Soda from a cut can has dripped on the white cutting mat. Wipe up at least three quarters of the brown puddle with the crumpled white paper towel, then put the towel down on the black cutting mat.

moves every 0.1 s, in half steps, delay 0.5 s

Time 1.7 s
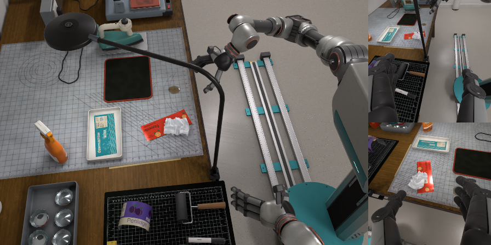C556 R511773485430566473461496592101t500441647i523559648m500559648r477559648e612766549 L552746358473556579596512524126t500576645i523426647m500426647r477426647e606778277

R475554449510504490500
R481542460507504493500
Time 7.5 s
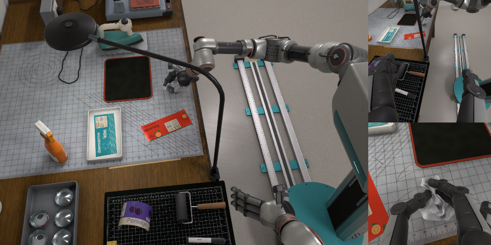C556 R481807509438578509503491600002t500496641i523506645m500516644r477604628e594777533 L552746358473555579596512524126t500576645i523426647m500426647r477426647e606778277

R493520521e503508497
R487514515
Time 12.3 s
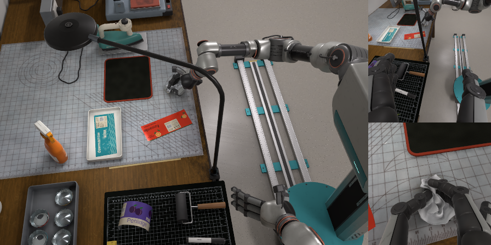C556 R483815513438578509503491600002t500497641i523506645m500517644r477604628e598778535 L552746357473555579596512524126t500576645i523426647m500426647r477426647e606778277

R500502494
R506502463
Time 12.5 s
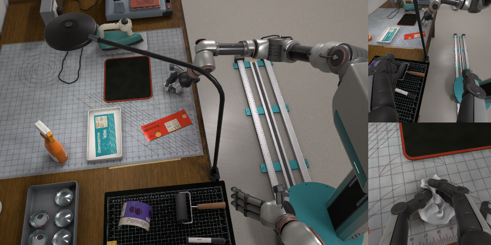C556 R481815515438578509503491600002t500497641i523506645m500517644r477604628e597778535 L552746357473555579596512524126t500576645i523426647m500426647r477426647e606778277

R512502432e495522480
R514502437
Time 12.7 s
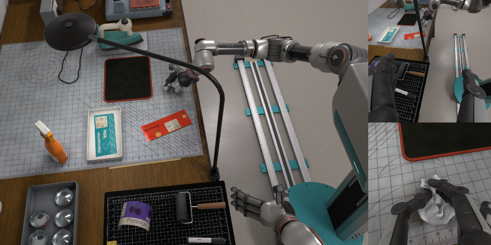C556 R481815515438578509503491600002t500497641i523506645m500517644r477604628e597778535 L552746357473555579596512524126t500576645i523426647m500426647r477426647e606778277

R512502458
R515502475
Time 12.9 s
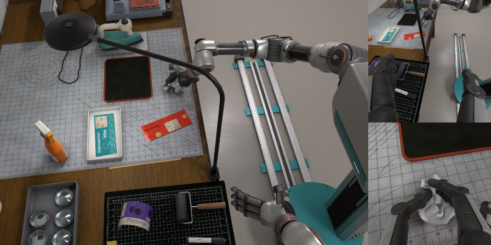C556 R481815514438578509503491600002t500497641i523506645m500517644r477604628e597778535 L552746358473555579596512524126t500576645i523426647m500426647r477426647e606778277

R523502486
R527502499
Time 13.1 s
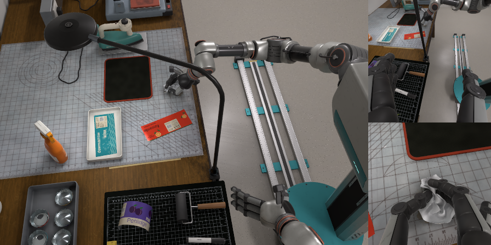C556 R482815507438578509503491600002t500497641i523506645m500517644r477604628e596780533 L552746358473556579596512524126t500576645i523426647m500426647r477426647e606778277

R524500510
R515502521
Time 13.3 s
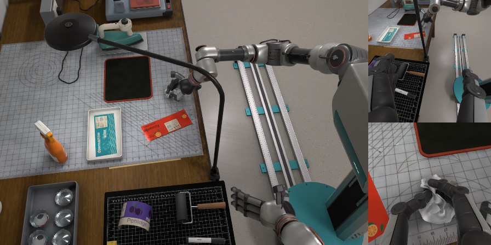C556 R484815503438578509503491599002t500497641i523506645m500517644r477604628e596781531 L552746357473555579596512524126t500576645i523426647m500426647r477426647e606778277

R505502528
R494502528
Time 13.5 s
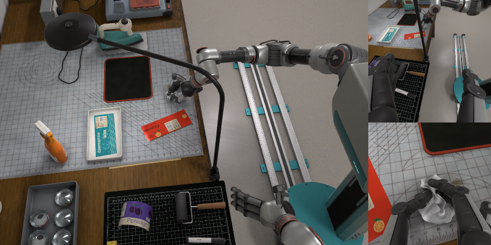C556 R486815501437577509503491600002t500497641i523506645m500517644r477604628e597781532 L552746358473556579596512524126t500576645i523426647m500426647r477426647e606778277

R484502524
R477502514
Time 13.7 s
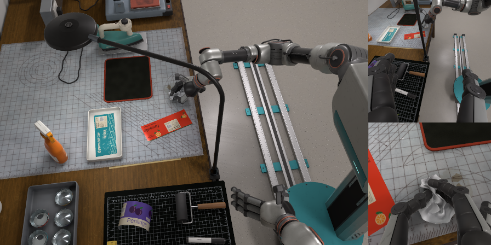C556 R489815502438578509503491600002t500497641i523506645m500517644r477604628e599781534 L552746357473555579596512524126t500576645i523426647m500426647r477426647e606778277

R473502501
R476502490
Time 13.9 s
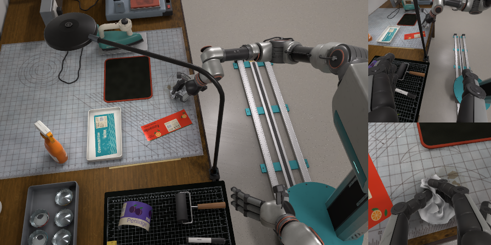C556 R489815505438578509503491600002t500497641i523506645m500517644r477604628e601780536 L552746357473555579596512524126t500576645i523426647m500426647r477426647e606778277

R483502480
R495502474e490514481
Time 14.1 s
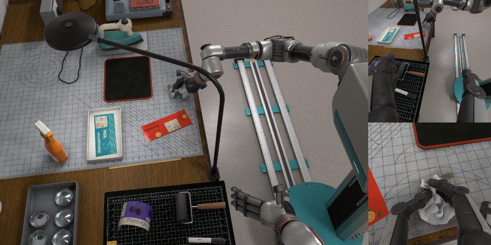C556 R488815507438578509503491600002t500497641i523506645m500517644r477604628e600779536 L552746357473555579596512524126t500576645i523426647m500426647r477426647e606778277

R505500473
R514502480
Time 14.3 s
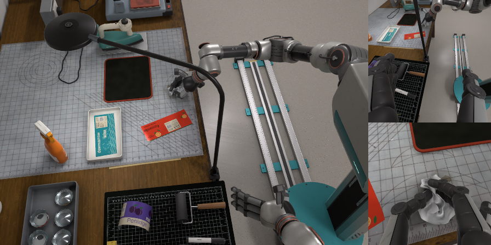C556 R485815508438578509503491600002t500497641i523506645m500517644r477604628e598779535 L552746358473556579596512524126t500576645i523426647m500426647r477426647e606778277

R520502489
R521502502
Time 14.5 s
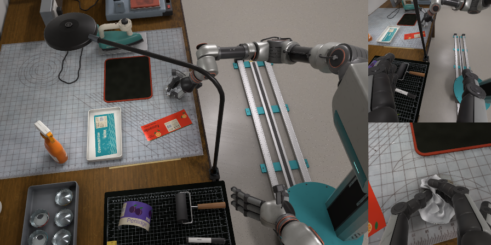C556 R483815506438578509503491600002t500497641i523506645m500517644r477604628e596780533 L552746358473556579596512524126t500576645i523426647m500426647r477426647e606778277

R517500509
R510502507
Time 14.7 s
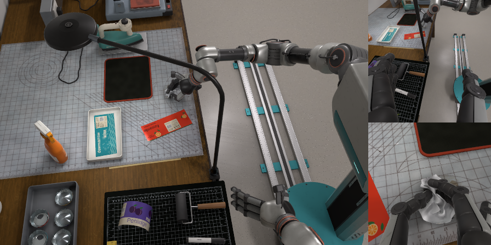C556 R484815503438578509503491600002t500497641i523506645m500517644r477604628e596781531 L552746358473556579596512524126t500576645i523426647m500426647r477426647e606778277

hold
hold
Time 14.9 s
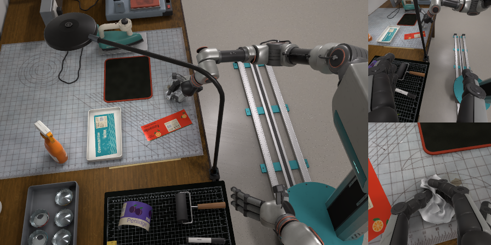C556 R486815502438578509503491600002t500497641i523506645m500517644r477604628e597781532 L552746357473555579596512524126t500576645i523426647m500426647r477426647e606778277

hold
R480502531
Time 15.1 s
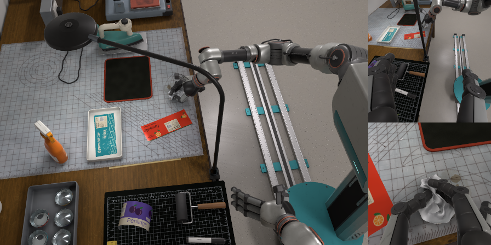C556 R488815502438578509503491600002t500497641i523506645m500517644r477604628e599781534 L552746357473555579596512524126t500576645i523426647m500426647r477426647e606778277

R457502559
R444502568
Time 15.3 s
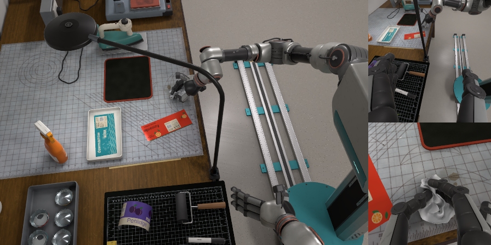C556 R488815503438578509503491600002t500497641i523506645m500517644r477604628e599781534 L552746357473555579596512524126t500576645i523426647m500426647r477426647e606778277

R444500563
R457502542
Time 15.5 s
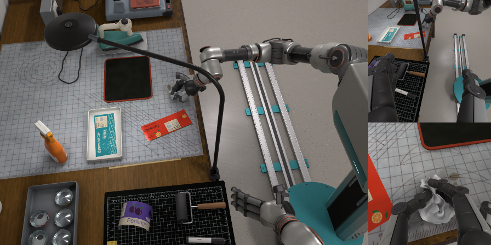C556 R488815503438578509503491600002t500497641i523506645m500517644r477604628e599781534 L552746357473555579596512524126t500576645i523426647m500426647r477426647e606778277

R473502518
R480502500
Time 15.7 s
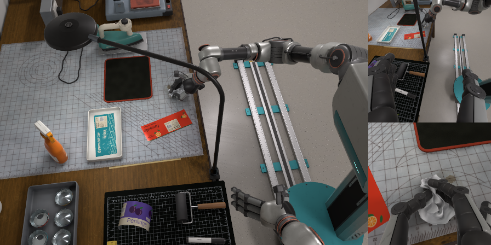C556 R484815509438578509503491600002t500497641i523506645m500517644r477604628e597779534 L552746357473555579596512524126t500576645i523426647m500426647r477426647e606778277

R482502490
R486502483
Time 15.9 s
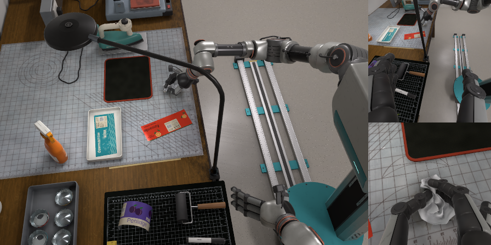C556 R478815516438578509503491600002t500497641i523506645m500517644r477604628e594777533 L552746358473556579596512524126t500576645i523426647m500426647r477426647e606778277

R495502477e493512484
R505502479
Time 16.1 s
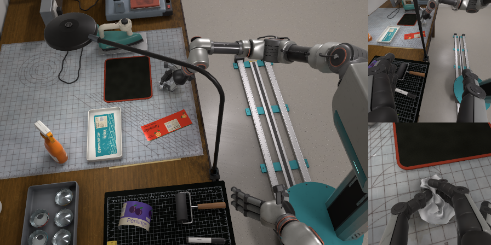C556 R475815518438578509503491600002t500497641i523506645m500517644r477604628e592777532 L552746357473556579596512524126t500576645i523426647m500426647r477426647e606778277

R512502480
R517502489
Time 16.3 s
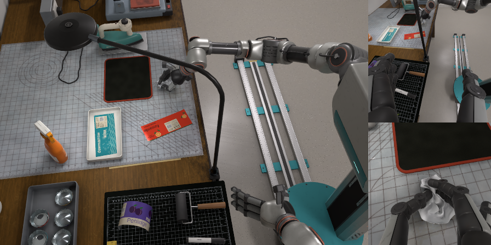C556 R473815517438578509503491600002t500497641i523506645m500517644r477604628e590777531 L552746358473556579596512524126t500576645i523426647m500426647r477426647e606778277

R520502497
R518502507
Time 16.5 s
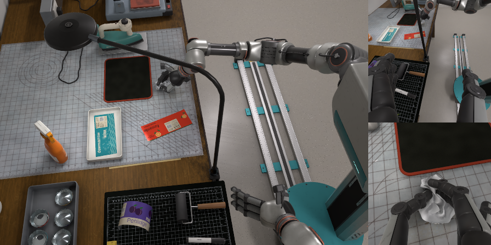C556 R472815515438578509503491600002t500497641i523506645m500517644r477604628e589778529 L552746358473556579596512524126t500576645i523426647m500426647r477426647e606778277

R514502517
R505502523
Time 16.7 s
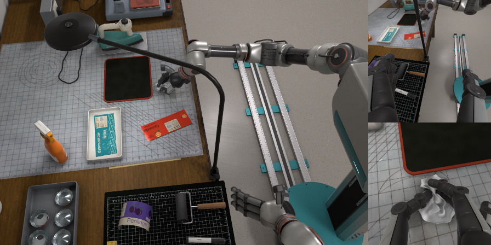C556 R473815513438578509503491600002t500497641i523506645m500517644r477604628e590779529 L552746357473555579596512524126t500576645i523426647m500426647r477426647e606778277

R498502524
R490502521
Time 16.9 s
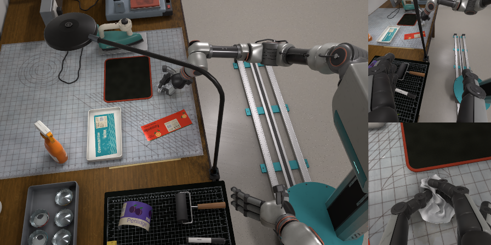C556 R475815512437577509503491600002t500497641i523506645m500517644r477604628e592779530 L552746357473555579596512524126t500576645i523426647m500426647r477426647e606778277

R483502514
R479502504
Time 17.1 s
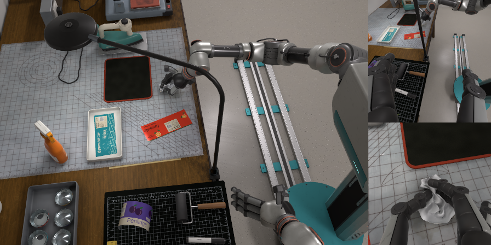C556 R477815514437577509503491600002t500497641i523506645m500517644r477604628e593779532 L552746357473555579596512524126t500576645i523426647m500426647r477426647e606778277

R480502494
R485502484
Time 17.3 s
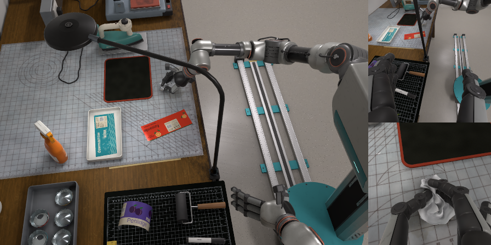C556 R477815516438578509503491600002t500497641i523506645m500517644r477604628e594778533 L552746357473555579596512524126t500576645i523426647m500426647r477426647e606778277

R490502481
R496502487
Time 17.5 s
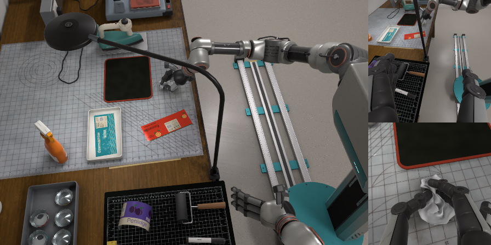C556 R475815518438578509503491600002t500497641i523506645m500517644r477604628e592777532 L552746358473555579596512524126t500576645i523426647m500426647r477426647e606778277

hold
R499502499
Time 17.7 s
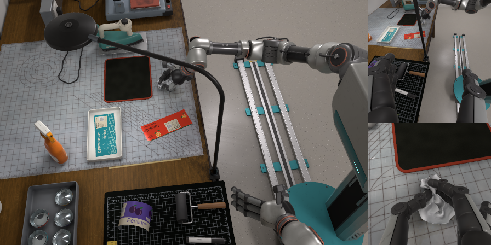C556 R473815517438578509503491600002t500497641i523506645m500517644r477604628e591777531 L552746358473556579596512524126t500576645i523426647m500426647r477426647e606778277

hold
R499496499500498500500
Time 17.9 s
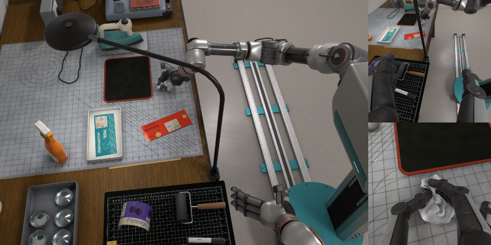C556 R472815516438578509503491600002t500497641i523506645m500517644r477604628e589778530 L552746358473556579596512524126t500576645i523426647m500426647r477426647e606778277

R500470492500490500500
R500440483499480501500
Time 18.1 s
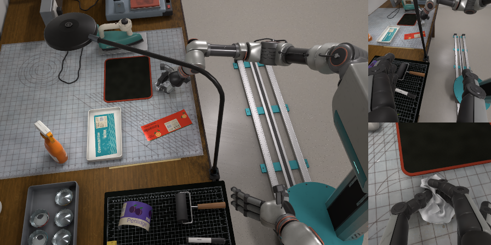C556 R472815515438578509503491600002t500497641i523506645m500517644r477604628e589778529 L552746357473556579596512524126t500576645i523426647m500426647r477426647e606778277

R502424465497472500500e491480508
R502426442499470499500
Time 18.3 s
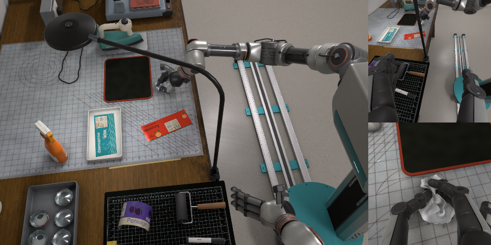C556 R472815515438578509503491600002t500497641i523506645m500517644r477604628e589778529 L552746358473555579596512524126t500576645i523426647m500426647r477426647e606778277

R501446424500468500500
R501464410499468501500
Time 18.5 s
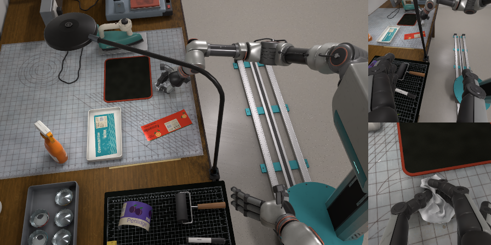C556 R472813514437578507500491600002t500497641i523506645m500517644r477604628e589777530 L552746358473556579596512524126t500576645i523426647m500426647r477426647e606778277

R502482401497468500500
R502494401497468500500e475514468
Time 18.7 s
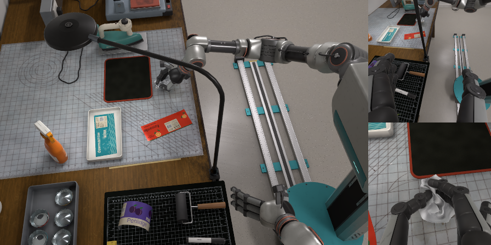C556 R472804510437577500490492599002t500497641i523506645m500517644r477604628e588774531 L552746358473556579596512524126t500576645i523426647m500426647r477426647e606778277

R502500401497466500500e475516463
R503500400499466501500e474514461
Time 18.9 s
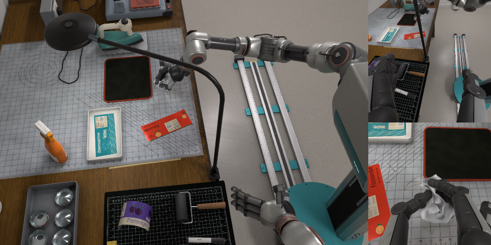C556 R472798502437578493479491597002t500497641i523506645m500517644r477604628e586773531 L552746358473555579596512524126t500576645i523426647m500426647r477426647e606778277

R503500400499468501500
R502498398497468500500
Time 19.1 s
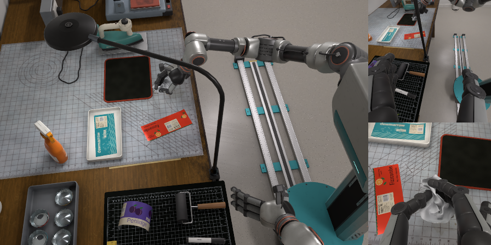C556 R473796491438577485467492594002t500497641i523506645m500517644r477604628e584773528 L552746358473556579596512524126t500576645i523426647m500426647r477426647e606778277

R502500398499468499500
R502500401500468500500
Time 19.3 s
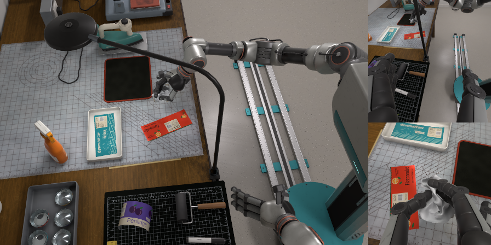C556 R473796480441577477456493589002t500497641i523506645m500517644r477604628e581775524 L552746358473556579596512524126t500576645i523426647m500426647r477426647e606778277

R502500401499468501500e470508446
R503498400497468500500e468508441
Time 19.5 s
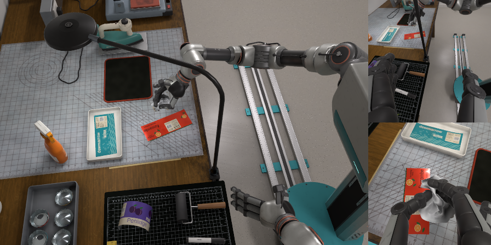C556 R473796469443577470445492583002t500497641i523505645m500517644r477604628e578776520 L552746358473556579596512524126t500576645i523426647m500426647r477426647e606778277

R502498398497468500500e467500440
R502500398499468501500e467496440
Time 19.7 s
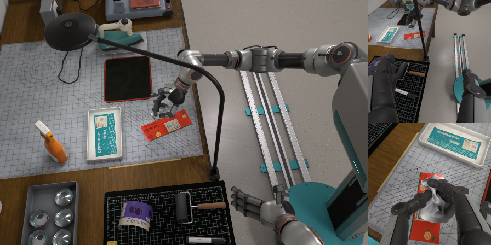C556 R473796457448577463435493576002t500497641i523505645m500517644r477604628e574777515 L552746358473556579596512524126t500576645i523426647m500426647r477426647e606778277

R500498400499468501500e469492436
R503498400499468501500e467490432
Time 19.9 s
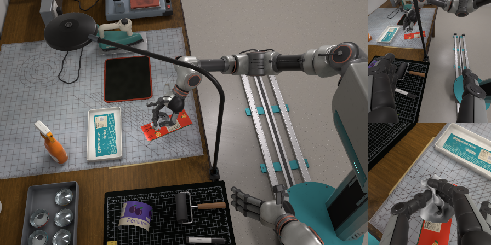C556 R474796447452577457427493568002t500497641i523505645m500516644r477604628e571777510 L552746358473556579596512524126t500576645i523426647m500426647r477426647e606778277

R503500400499468501500e469488427
R502502398497468500500
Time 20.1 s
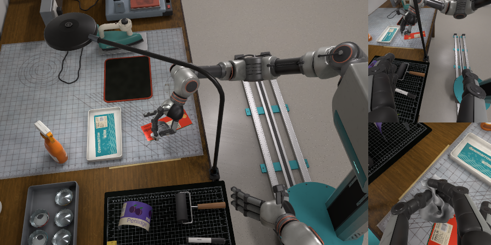C556 R474795435458576451419493558002t500497641i523505644m500516644r477604628e567777503 L552746358473556579596512524126t500576645i523426647m500426647r477426647e606778277

R500504400497470500500
R502510401500474500500
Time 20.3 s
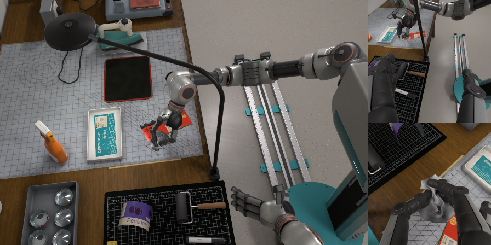C556 R474795424464576446413493548002t500497641i523505644m500516644r477604628e563776496 L552746358473556579596512524126t500576645i523426647m500426647r477426647e606778277

R503516408501484501500
R503520417
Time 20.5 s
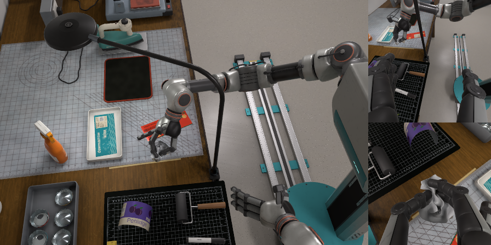C556 R475795413471576442407493537002t500497641i523505644m500516644r477604628e560775488 L552746358473556579596512524126t500576645i523426647m500426647r477426647e606778277

R502520436
R502518453
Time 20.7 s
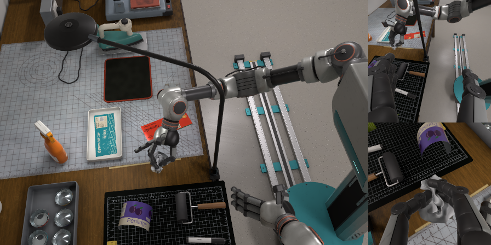C556 R475796402478575438404494526002t500497641i523505644m500516644r477604628e557773480 L552746358473556579596512524126t500576645i523426647m500426647r477426647e606778277

R500510475
hold
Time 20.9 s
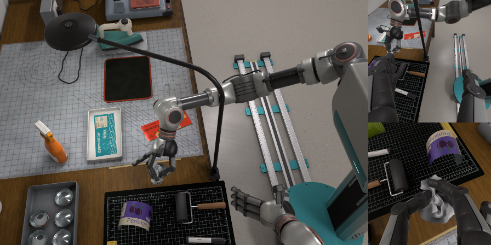C556 R475797391483576437402493519002t500497641i523505644m500516644r477604628e554770471 L552746358473556579596512524126t500576645i523426647m500426647r477426647e606778277

hold
hold
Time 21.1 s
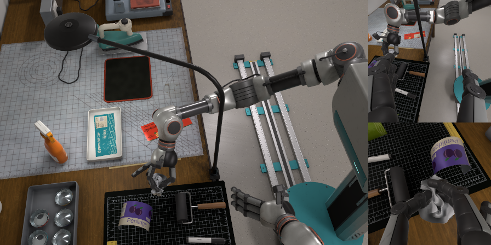C556 R476800384483576437402493518002t500497641i523505644m500516644r477604628e554769466 L552746357473556579596512524126t500576645i523426647m500426647r477426647e606778277

R497516500499502493500
R493532498499502487500
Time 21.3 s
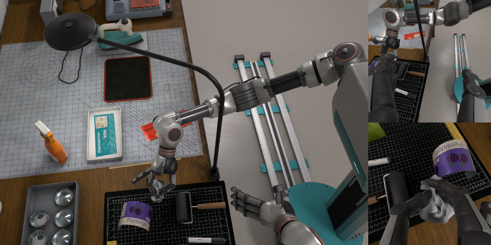C556 R476801380483576437402493519002t500497641i523505644m500516644r477604628e554769463 L552746357473556579596512524126t500576645i523426647m500426647r477426647e606778277

R493540496502502487500
R496540496502502490500
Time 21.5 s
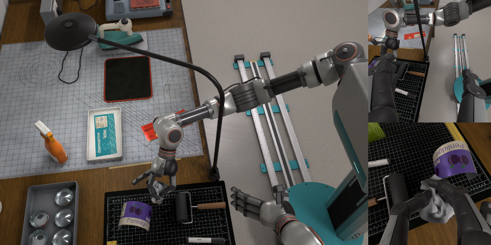C556 R476801380482576437402493519002t500497641i523505644m500516644r477604628e554769464 L552746358473556579596512524126t500576645i523426647m500426647r477426647e606778277

R499534499
R500524500
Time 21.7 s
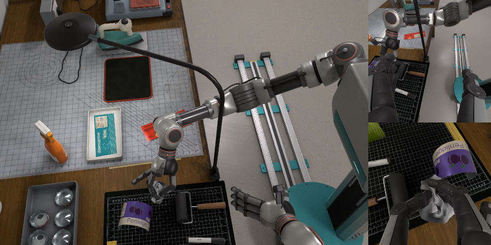C556 R475802381484576437402495519002t500497641i523505644m500516644r477604628e554769463 L552746358473556579596512524126t500576645i523426647m500426647r477426647e606778277

R499514501
hold
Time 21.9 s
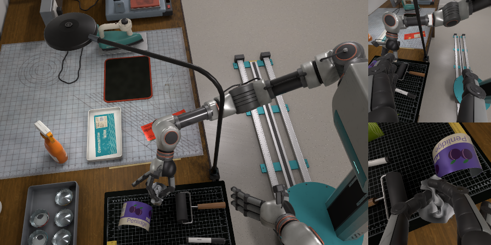C556 R475807380487576437402500520002t500497641i523505644m500516644r477604628e553767460 L552746358473556579596512524126t500576645i523426647m500426647r477426647e606778277

R500500500
hold
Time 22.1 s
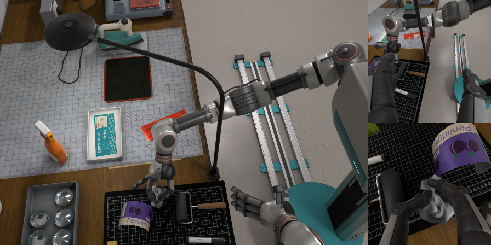C556 R474811380489577437402502520002t500497641i523505644m500516644r477604628e553767458 L552746357473556579596512524126t500576645i523426647m500426647r477426647e606778277

Rt500491503i500511502m500508503
Rt500481503i500510501m500517504
